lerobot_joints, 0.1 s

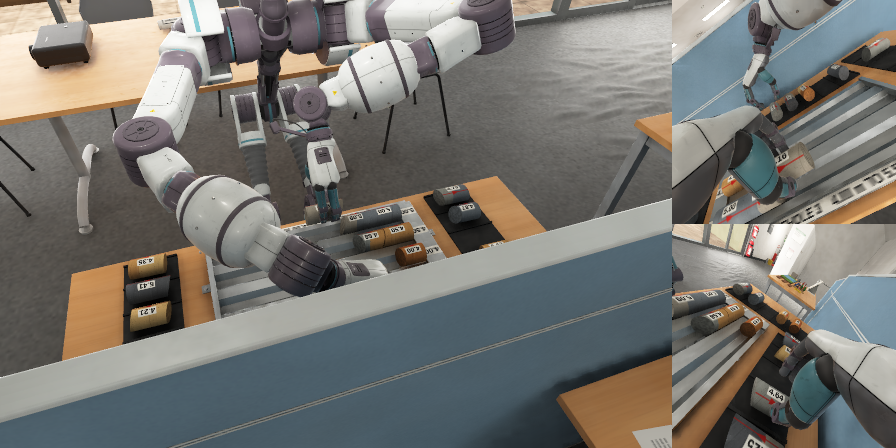R joints 120 23 -90 57 127 -67 -67, 901 -8 85, 0 10 -99, -4 99 10, 49, tips 22 23 153, 30 93 155, 6 92 155. L joints 142 30 -114 134 49 -80 111, 604 -12 95, 10 -1 -100, -100 0 -10, 41, tips 21 -26 153, 30 -87 155, 5 -87 155. Torso joints 339. Base. Camera 1406 -232 873, -67 21 -71, 31 95 -1
{"right_j1.pos": 120.1, "right_j2.pos": 22.9, "right_j3.pos": -89.5, "right_j4.pos": 57.3, "right_j5.pos": 126.5, "right_j6.pos": -67.0, "right_j7.pos": -67.0, "right_grip.pos": 41, "right_thumb_x.pos": 21.7, "right_thumb_y.pos": 23.4, "right_thumb_z.pos": 153.0, "right_index_x.pos": 29.7, "right_index_y.pos": 92.7, "right_index_z.pos": 155.1, "right_middle_x.pos": 6.2, "right_middle_y.pos": 92.4, "right_middle_z.pos": 154.6, "left_j1.pos": 141.8, "left_j2.pos": 30.4, "left_j3.pos": -113.5, "left_j4.pos": 133.7, "left_j5.pos": 49.4, "left_j6.pos": -80.4, "left_j7.pos": 111.4, "left_grip.pos": 34, "left_thumb_x.pos": 21.2, "left_thumb_y.pos": -26.1, "left_thumb_z.pos": 152.9, "left_index_x.pos": 29.7, "left_index_y.pos": -87.0, "left_index_z.pos": 154.7, "left_middle_x.pos": 5.5, "left_middle_y.pos": -87.3, "left_middle_z.pos": 154.6, "t1.pos": 338.6, "forward.pos": 0.0, "left.pos": 0.0, "turn_left.pos": 0.0}

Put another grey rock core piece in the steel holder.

{"right_j1.pos": 119.4, "right_j2.pos": 22.9, "right_j3.pos": -89.5, "right_j4.pos": 57.3, "right_j5.pos": 126.1, "right_j6.pos": -66.3, "right_j7.pos": -66.9, "right_grip.pos": 41, "right_thumb_x.pos": 21.5, "right_thumb_y.pos": 23.5, "right_thumb_z.pos": 152.9, "right_index_x.pos": 29.7, "right_index_y.pos": 92.7, "right_index_z.pos": 155.1, "right_middle_x.pos": 6.2, "right_middle_y.pos": 92.3, "right_middle_z.pos": 154.6, "left_j1.pos": 141.2, "left_j2.pos": 30.6, "left_j3.pos": -113.9, "left_j4.pos": 133.4, "left_j5.pos": 48.5, "left_j6.pos": -79.8, "left_j7.pos": 110.9, "left_grip.pos": 22, "left_thumb_x.pos": 23.5, "left_thumb_y.pos": -55.8, "left_thumb_z.pos": 145.1, "left_index_x.pos": 29.4, "left_index_y.pos": -66.1, "left_index_z.pos": 148.8, "left_middle_x.pos": 5.9, "left_middle_y.pos": -78.2, "left_middle_z.pos": 151.6, "t1.pos": 338.6, "forward.pos": 0.1, "left.pos": 0.1, "turn_left.pos": 0.0}
